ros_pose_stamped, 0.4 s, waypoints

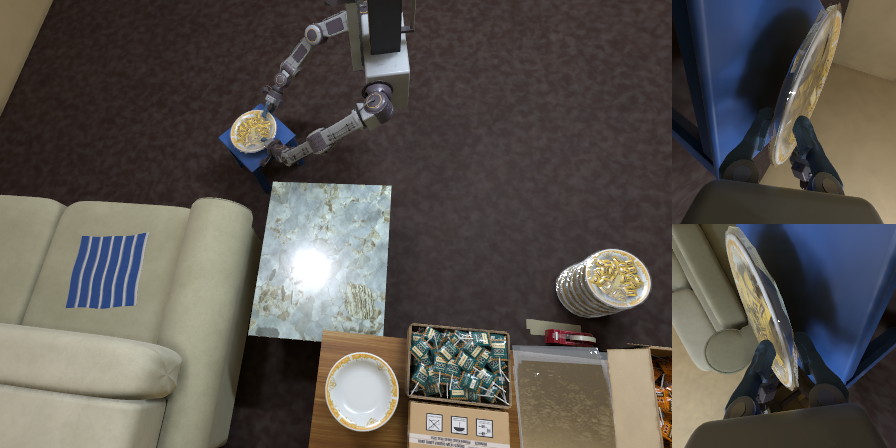R 567 -70 325, 55 67 -50, -30 -40 -87, 21. L 568 86 324, 56 -66 -50, 30 -40 87, 22. Base. Camera 77 1158 1987, 10 -36 -93, -99 4 -12
right_pose: {position: {x: 0.5668, y: -0.0701, z: 0.3251}, orientation: {x: -0.817, y: 0.282, z: -0.176, w: 0.471}}
right_gripper: {position: 0.0206}
left_pose: {position: {x: 0.5682, y: 0.0855, z: 0.3241}, orientation: {x: 0.816, y: 0.285, z: 0.178, w: 0.470}}
left_gripper: {position: 0.0216}
base: {forward: 0.0000, left: 0.0000, turn_left: 0.000}

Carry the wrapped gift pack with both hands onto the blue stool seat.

right_pose: {position: {x: 0.5689, y: -0.0707, z: 0.3074}, orientation: {x: -0.822, y: 0.281, z: -0.178, w: 0.462}}
right_gripper: {position: 0.0000}
left_pose: {position: {x: 0.5699, y: 0.0857, z: 0.3072}, orientation: {x: 0.820, y: 0.285, z: 0.180, w: 0.463}}
left_gripper: {position: 0.0000}
